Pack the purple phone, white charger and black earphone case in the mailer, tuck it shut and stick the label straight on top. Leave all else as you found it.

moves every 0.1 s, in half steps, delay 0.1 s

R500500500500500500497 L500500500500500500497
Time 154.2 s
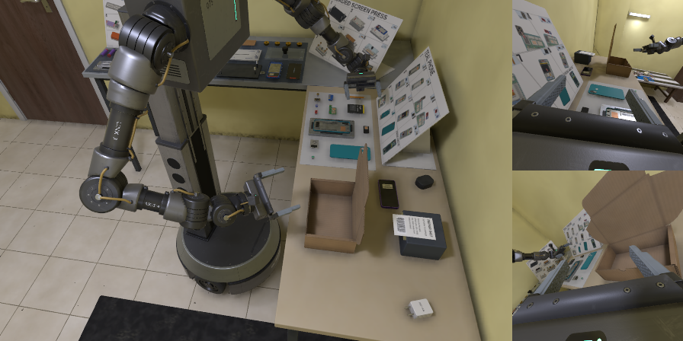C547 R516701419592507539533541415110e394668396 L597710540493507401401508508110e546652607

R506502493504492500500 L500502500509500501500
R516506481513482499491 L500504500522500500491
R527508465523468497500 L498506501539496501500
R533510459532454498493 L494510500553494503490
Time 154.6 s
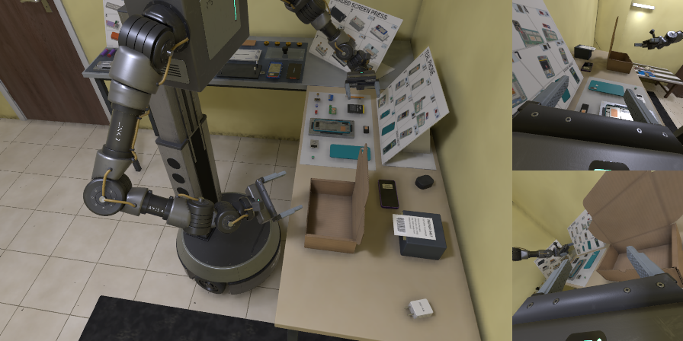C547 R518702417588504547540546421101e398668393 L597711540493517402401507508101e548649610

R533508459527450502500 L484512502555490504500
R530504467515450505500 L477508501549486504500
R525502477506452504492 L468504502545484506496
R520500485497454508500 L456500503538482504500
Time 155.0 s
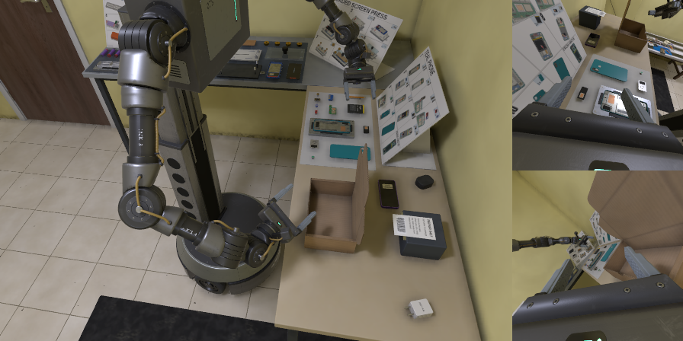C547 R525704410567495574563557447088e424664379 L593713539500551414400502501087e551631621

R517502493488456509500 L440498500534480504500
R514502497480456510492e641428471 L428496497532478504500
R510502503470454512500 L415492493532478500500
R506500504461452516491 L407490494532478498500
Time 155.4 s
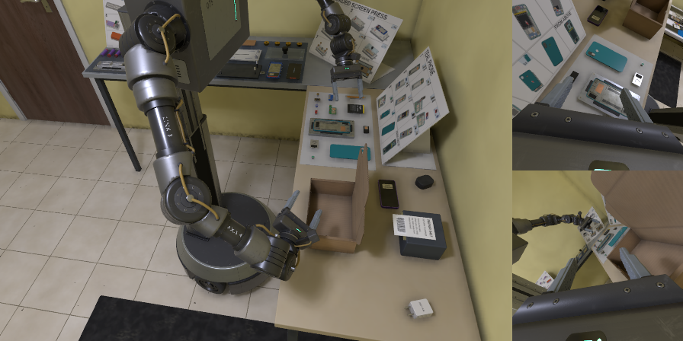C547 R528704408541505591573558464078e453651371 L580712539510570430401501487087e548623628

R497502508453456517500 L416490495529480497500
R490502508447460517500 L436490497523482497500
R481504506444468516500 L465494499514490499500
R477504501441478515500
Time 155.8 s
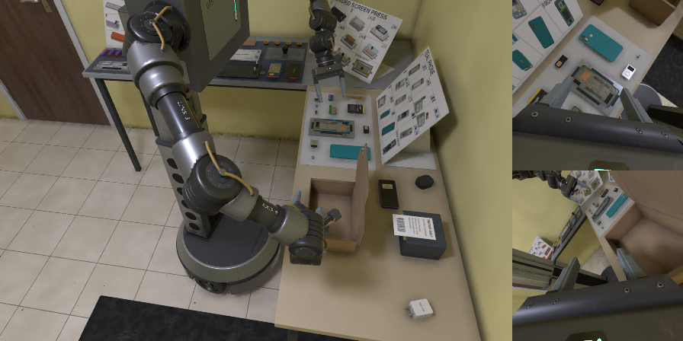C547 R528704409511539591576555467069e471634367 L565710538520582446404506474087e546621631

R470506495438494512500 L499500498
R468506489438510507500
R464508484446528500500
R465510484455542494500
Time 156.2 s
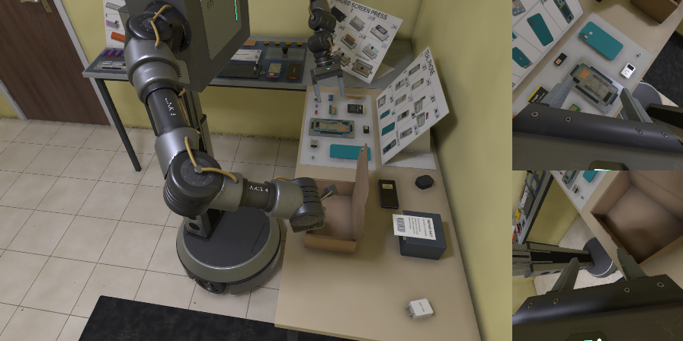C547 R522705407506574567572543445069e463625360 L564710538520583447404506474087e546621631

R469510487463552489500
R473510491470556484500
R476510494475560482500
R476510494480560482500
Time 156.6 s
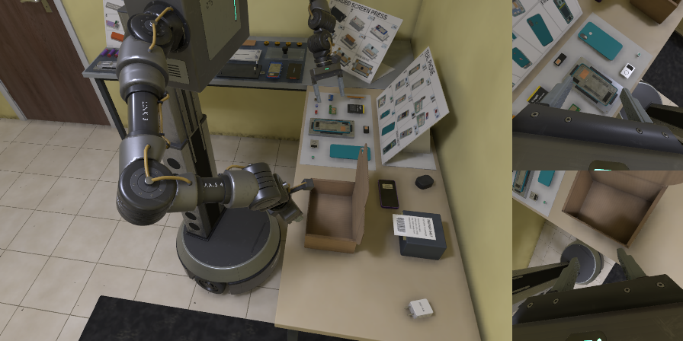C547 R515708405533586538548519414069e442624355 L564710538520583447404506474087e546621631

R479510496482560481500
R479510496484558481500
R481508497487550484500
R484506498488538487500
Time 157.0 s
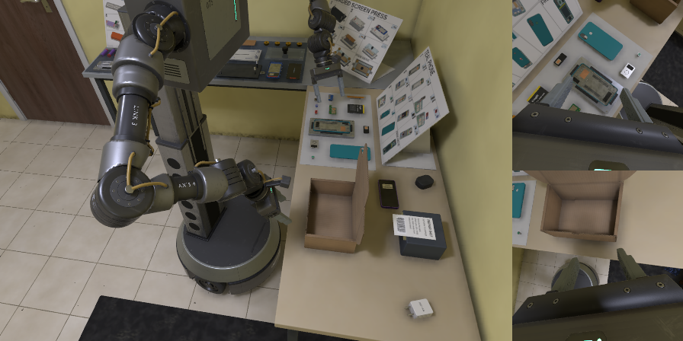C547 R511709404554584509510504401069e430627355 L564710538520583447404506474087e546621631

R491504499493522492500
R497502499
hold
hold
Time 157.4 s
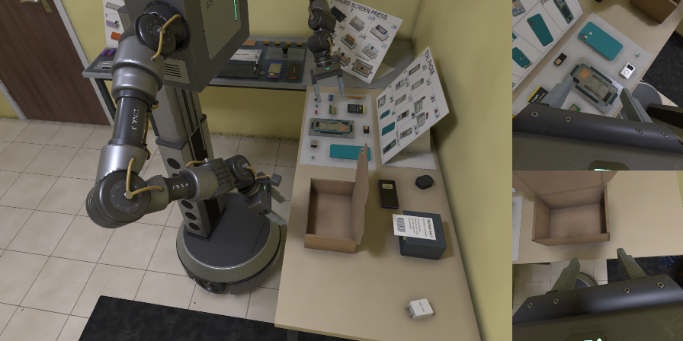C547 R509710404558581498496500400069e426632357 L564710538520583447404506474087e546621631

hold
B498500499
B490500497
B479500493
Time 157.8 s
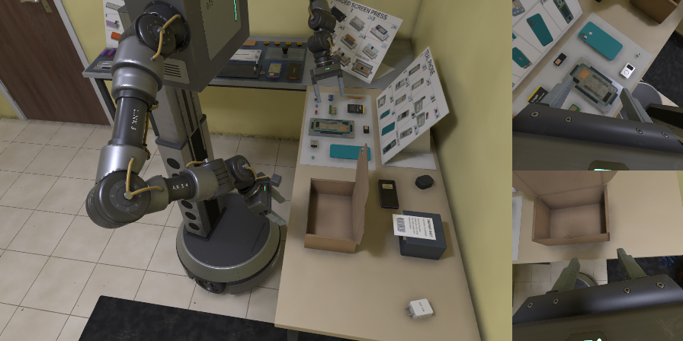C547 R509710404558581498496500400069e426632357 L564710538519583447404506474087e546621631

B468500489
B459501485
B451501482
B444501482
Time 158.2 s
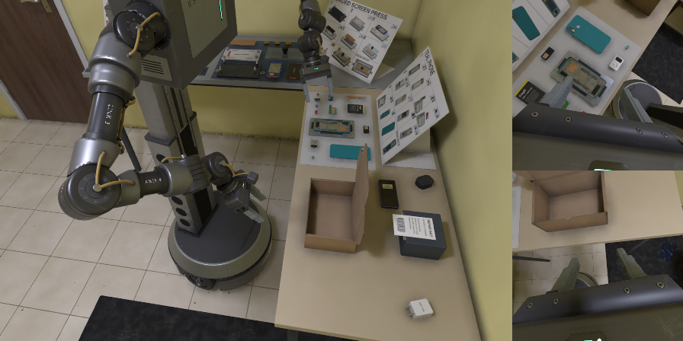C547 R490710407558581496493500400069e409632363 L551710540517583446403506478087e538621632

B438501481
B435501478
R496498501 B433501477
B434501478
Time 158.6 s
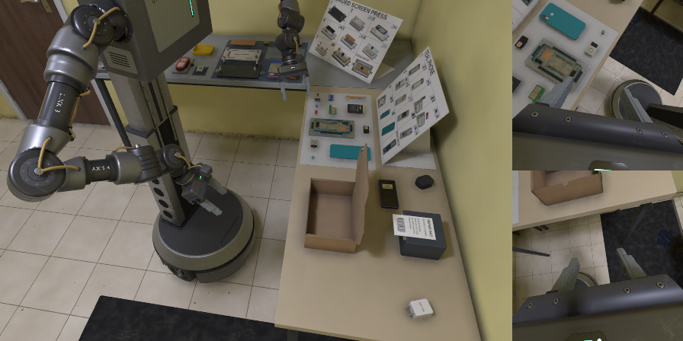C547 R459710416558581492487500401069e376632376 L528710544514583445402506484087e521621637

B436501478
B439501479
B446501482
B453501484
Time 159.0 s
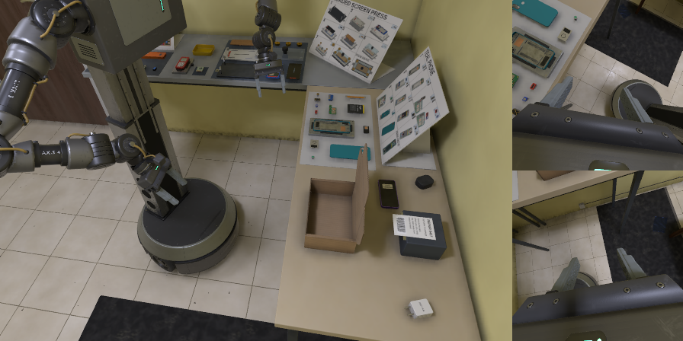C547 R427710426558581488480500402069e342631392 L504710550511582445401506490087e504621643

B463501487
R506502498 B472501491
B482500495
hold
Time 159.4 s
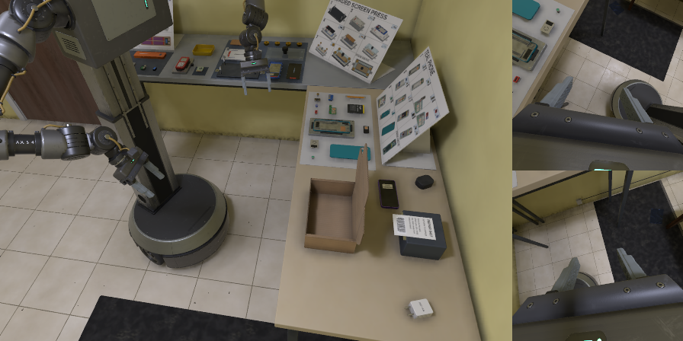C547 R410710433557581486476500403069e321632404 L491710554509582444400507494087e493621647

B501500495
B505500486
B507500475
B509500465
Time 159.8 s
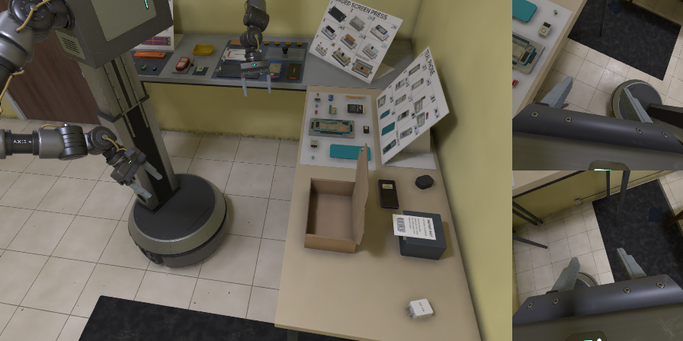C547 R408710432556581485474500403069e317632405 L492710550507582444400506496087e494621646

R496500500 L497498497 B512500455
R496500500 B514500448
B516499440
R501502497 B518499434
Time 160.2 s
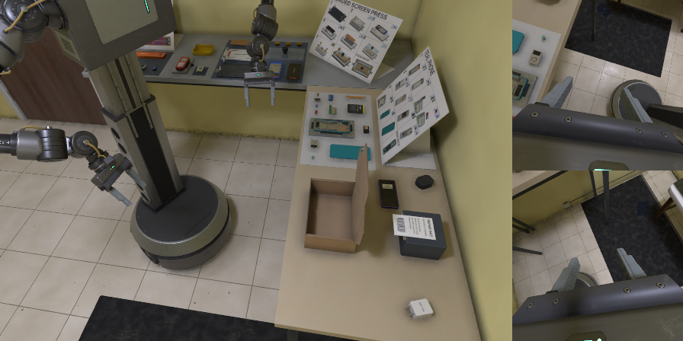C547 R394710424554581477461500408069e303631409 L494710529499582443401506511087e509622625

L499500498 B520499429
R497500499 B521499425
B522499422
B522499420
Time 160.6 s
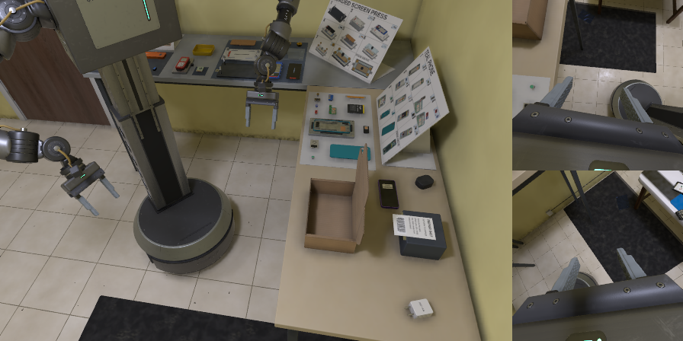C547 R372710415547581466442500419069e280631421 L493710495487582445405506532087e528622588

B522498419
B522498419
R498500501 B522498423
B520499427
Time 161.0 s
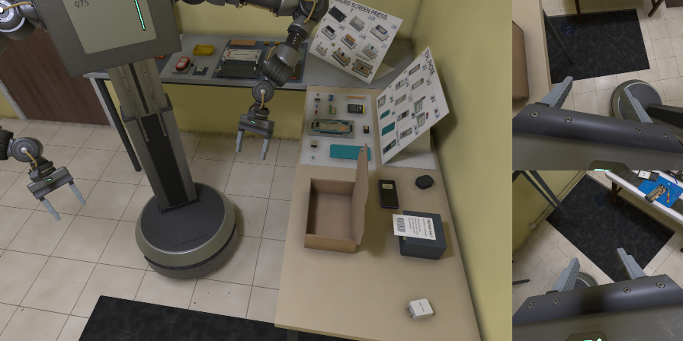C547 R346710411538581455424500435069e258631439 L483710460474583450416506554087e539622541

B518499434
B517499439
R501498502 B515499446
B513499455
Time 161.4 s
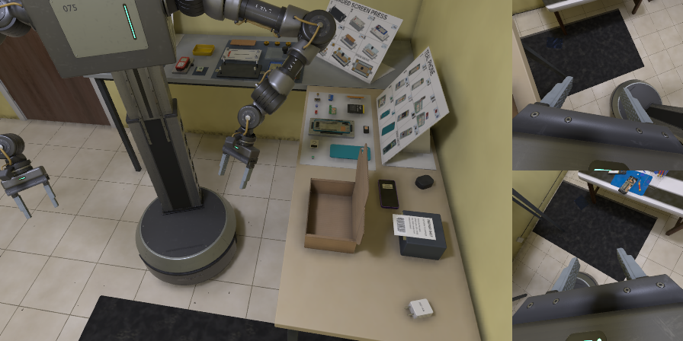C547 R324710412528581449412500452069e243631458 L468710433465583456428506570087e539622500

B511499463
R502500499 B508500473
B505500483
R503498501 L504498505
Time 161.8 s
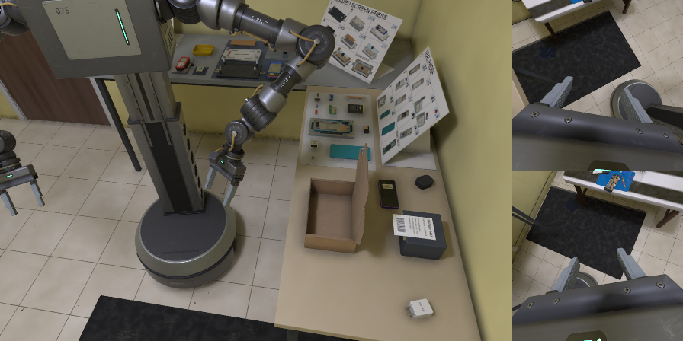C547 R313710414523581446408500461069e236631470 L458710420460583460436506577087e535622477

B502500502
B505500510
R502500499 B511500518
B516500526
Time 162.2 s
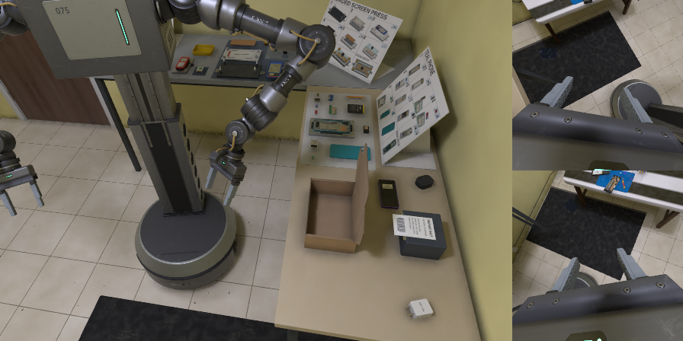C547 R314710413523581446408500460069e236631469 L460710421461582459435506576087e535621476

B520500534
B524501541
R502500499 L503500501 B529501547
B532501552
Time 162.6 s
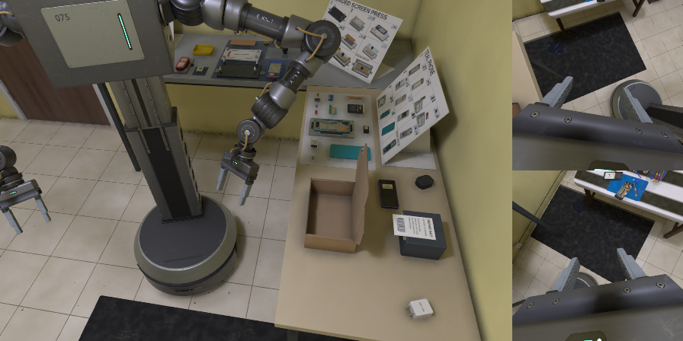C547 R328710396529581449413500450069e243632446 L471710420466583455427506568087e540621482

R504500499 B535502557
L502502499500498500500 B539502564
B542502568
B544503571
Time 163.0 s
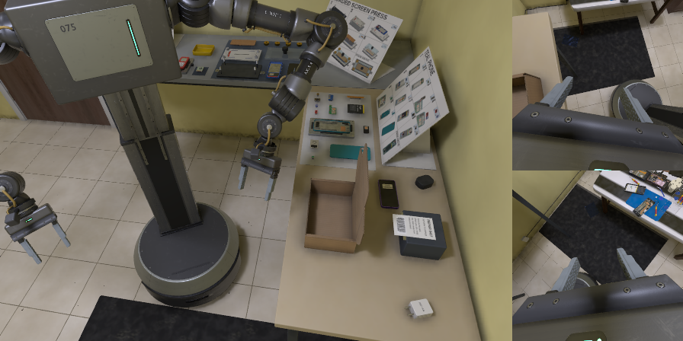C547 R353710372538581455423500436069e260632408 L490710422474582450416507553087e546621495

B547503577
B548503577
B550504580
R500512483 B550504582
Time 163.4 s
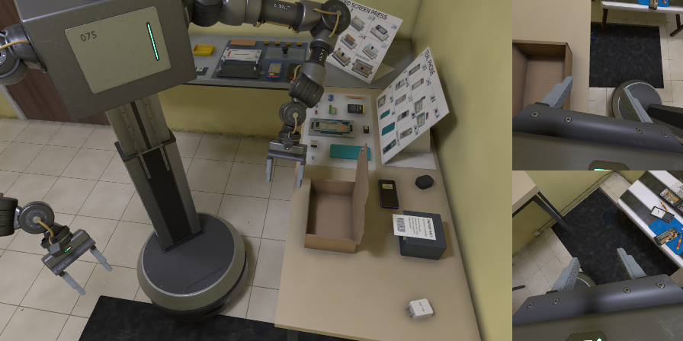C547 R392708351547581465441499420069e292632363 L514709431487582444405507532087e550622512

B551504581
B552504583
B550504581
R485500506500498500500 B549504581
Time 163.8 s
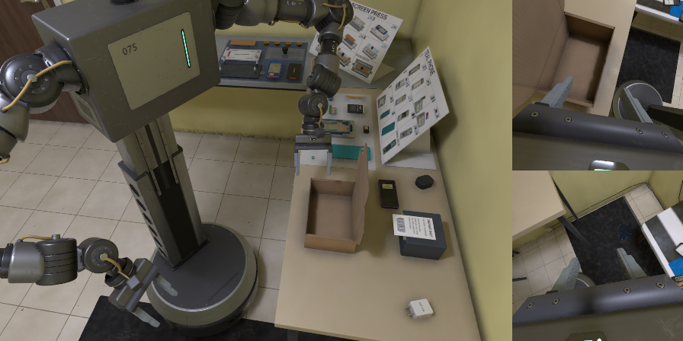C547 R440710334554581478463500407069e336630323 L537710442501582443400506507087e551622530

B547504577
B546504574
B545504571
R501508497 B542503566
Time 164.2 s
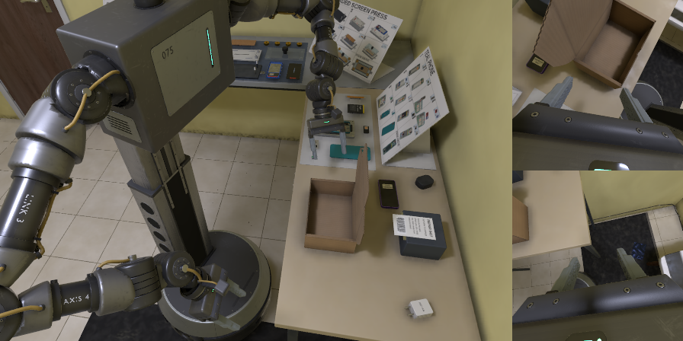C547 R485709332558581492487500401069e388630296 L553710461515582445402507483087e547622550

B539503560
R492504501 B536503557
B532503552
R495506498 L498500494 B529502545
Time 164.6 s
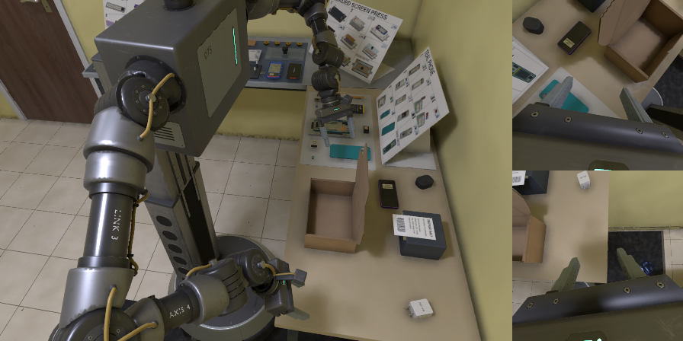C547 R521709338558581503506500400069e435630284 L564710478525582449407506465087e540622564

B525502537
B521502531
B516501525
R493504499 B511501518
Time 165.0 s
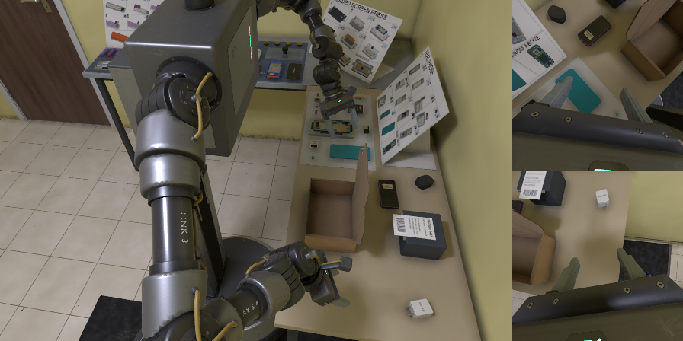C547 R543710345557581510518500402069e465630281 L569710488530582452411506454087e535623572

R492504497502502499500 L496500495500502500500 B506501512
L497500493
R496506495
R499506496500500500500
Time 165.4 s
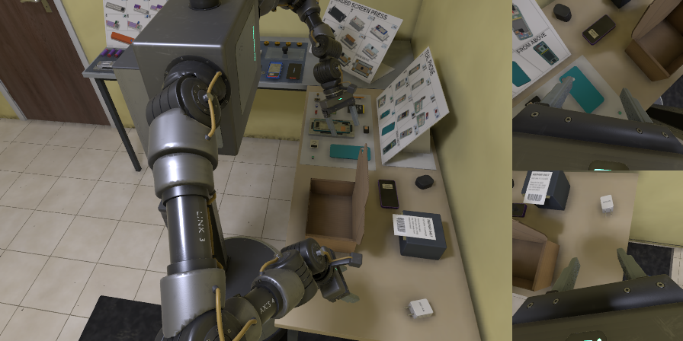C547 R546709347557581511519500402069e473630281 L570710490531582452412506453087e534623574

hold
hold
hold
hold
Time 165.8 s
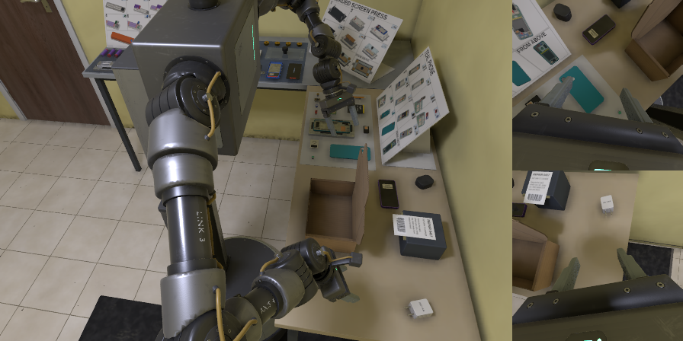C547 R547709347557581511519500402069e473630281 L570710490531582453412506453087e533623574

R497506497
hold
hold
R503504497 L502500495500502500500 B500500500
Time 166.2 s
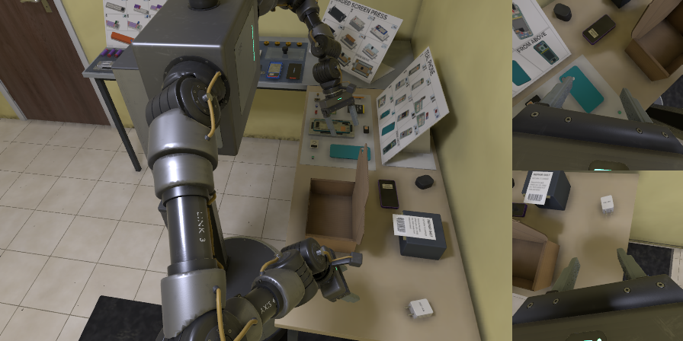C547 R547709347557581511520500402069e474630281 L570710491531582453412506453087e533623574

R519512494501500504500 L513506478504508499500
R541522494503500507500 L526516457506516500500
R563534492503500512500 L542526433510530504500
R580540490502500516500 L554534420514540507500
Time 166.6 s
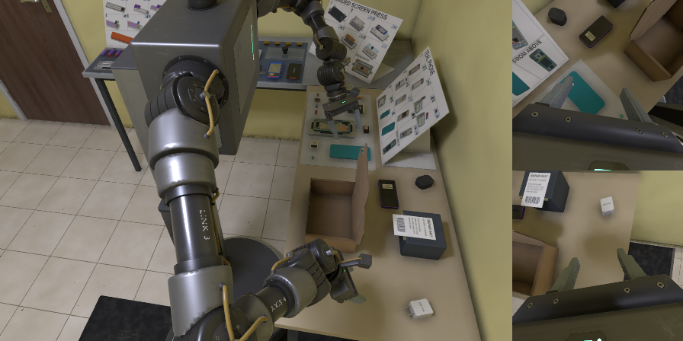C547 R552711347555583512520501402069e477631282 L573712486528583452409508460087e537624571

R590542488501500519500 L559540412519548510500
R592542489500500517500 L559542416520550511500
R591542490498500512500 L558540419519546510500
R591542490497500508500 L559540420518538508500
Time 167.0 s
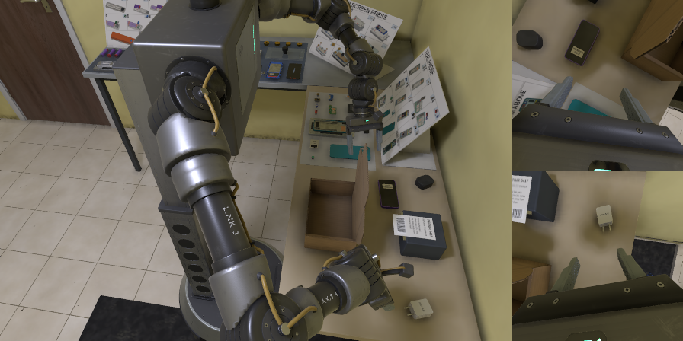C547 R571719345545588513519504402069e494635289 L586720468506590457400504494087e557628549

R589540490496500506500 L561540422515528505500
R584538490495500504500 L565536425510520503500
R572534493495498504500 L558530436504512500500
R555528493495498504500 L546522454
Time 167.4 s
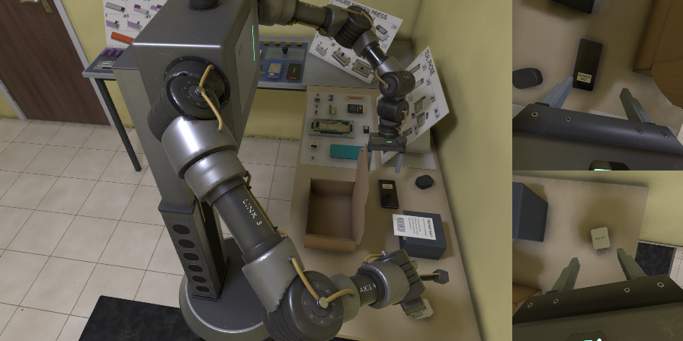C547 R589727343542590510520502402069e509639299 L598727452495593464401500514087e570630520

R529516497 L526512474
R508506499 L509504490500500500500
hold
hold
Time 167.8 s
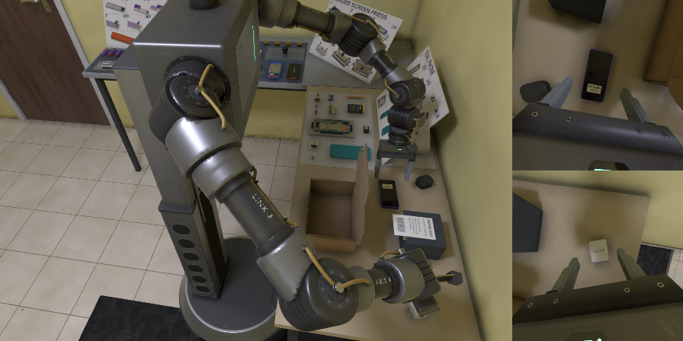C547 R595729343540591509521500402069e516641305 L603729448494593465401499515087e572631508

hold
hold
R501506497
R500508496 L499504498
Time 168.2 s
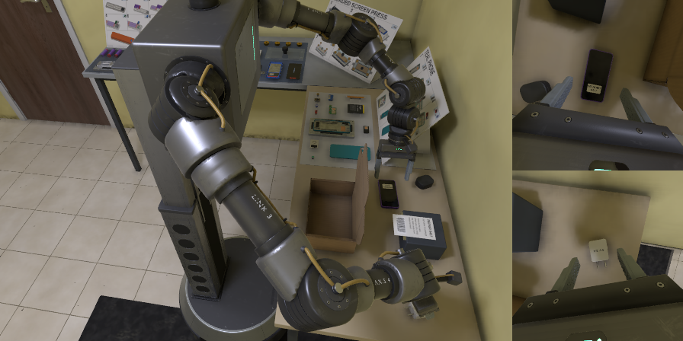C547 R595729343540591509521500402069e516641305 L603729448494593465401500515087e572631508

R500508496 L499506496
L499504496
R501506497500500500500
hold
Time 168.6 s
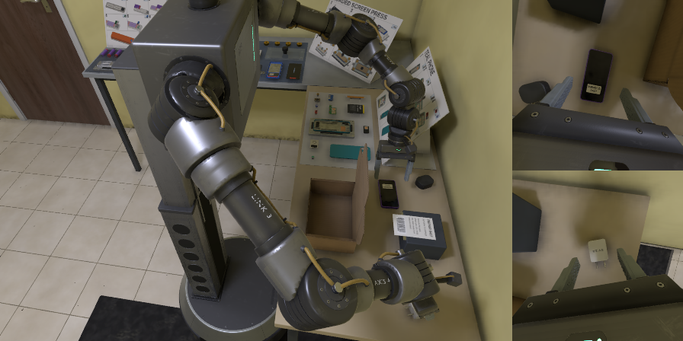C547 R595730342540591509521500402069e516641305 L603729448494593465401500515087e572632508

hold
L500528489
L501554480
L498566475
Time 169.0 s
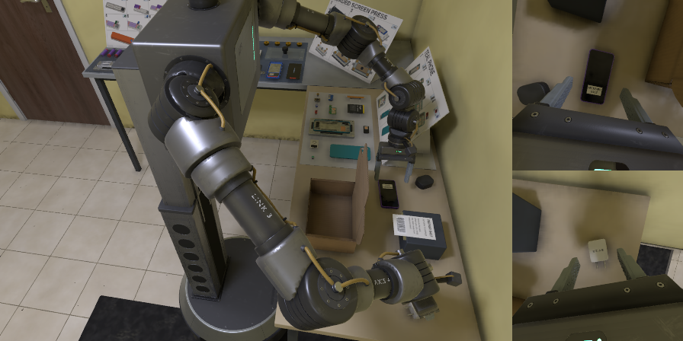C547 R595730342540591508521500402069e516641305 L603733447494593465401500515087e571633507

R501504497 L498560475501498497500
L499544481
L498528490
L500514494
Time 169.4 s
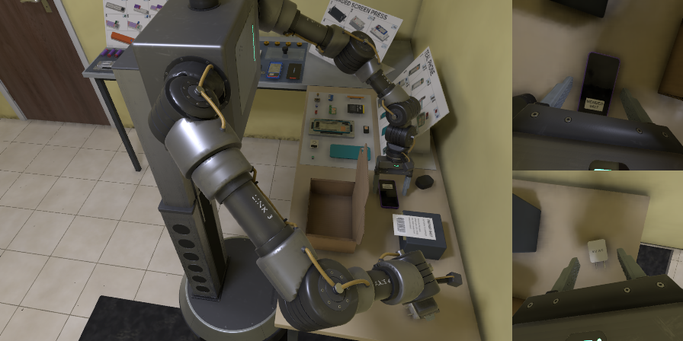C547 R595730342540591509521500402069e516641305 L603743443495594465401500514087e568640497

L499506496
L501502497500500500500
L499502498500500500460
L499502498500500500460
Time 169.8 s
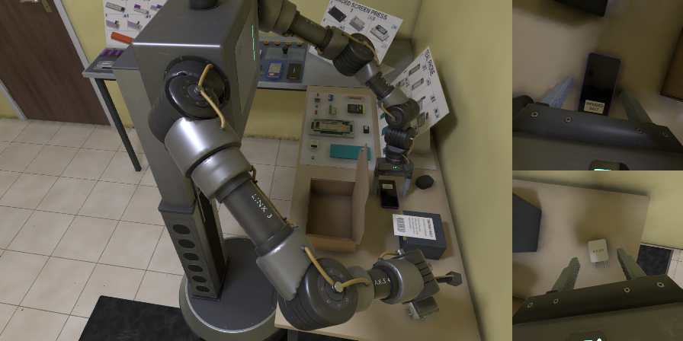C547 R595730342540591509521500402069e516641305 L603744442495593465401500515087e568641495

L501502497500500500460
L499502498500500500460
L499502498500500500490
L499502498500500500490
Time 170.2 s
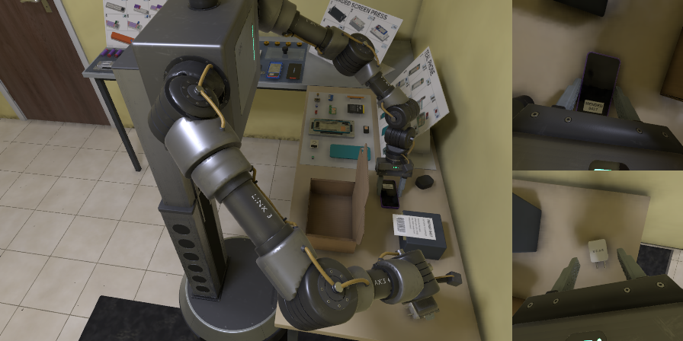C547 R595730342540591509521500402069e516641305 L603744443495593465401500515058e568641495

L499502498500500500490
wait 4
L499472498
L497444503500498500500
L481434529501490502500
L457446558504482505500
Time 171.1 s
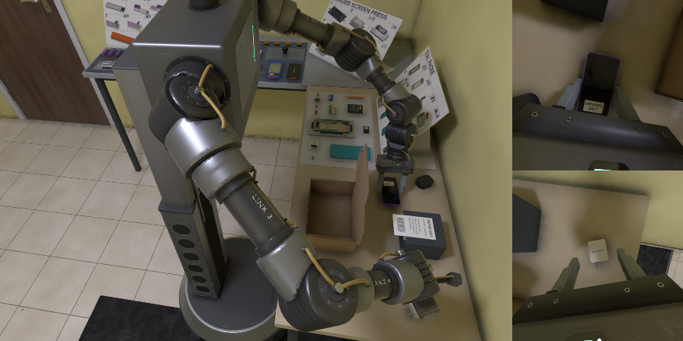C547 R595730342540591509521500402069e516641305 L603739443496593465401501514058e570638500

L443460579504476505500
L437472584504474505500
L431480580503474507500
L425482571503474507500
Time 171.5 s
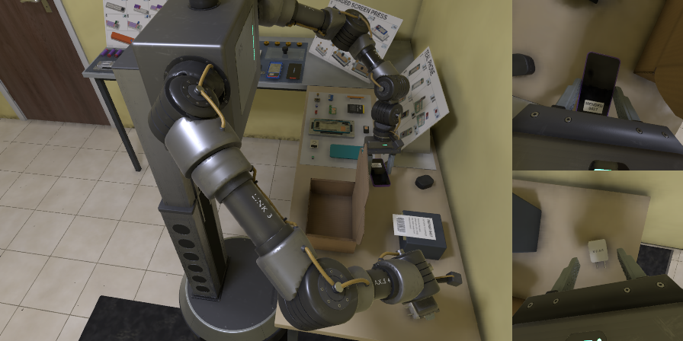C547 R595730342540591509521500402069e516641305 L592730458499594467400498498058e568633524

L417484561501474508500
L408482550500474506500e448490603
L400480521498478505500
L399476491497484503500
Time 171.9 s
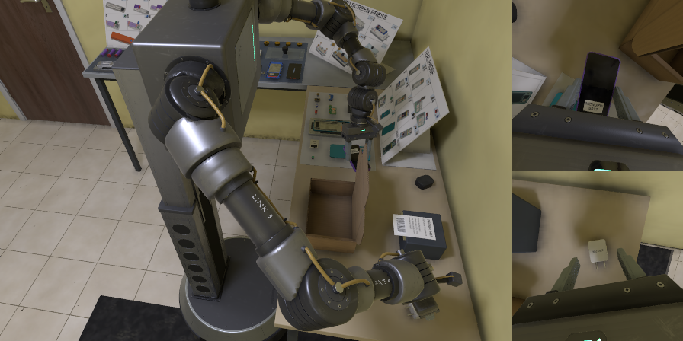C547 R595730342540591509521500402069e516641305 L576726471501595468402494479058e560632543

L407472457498490501500
L423470432499494496500
L437472413498494494500
L451476403500490494500
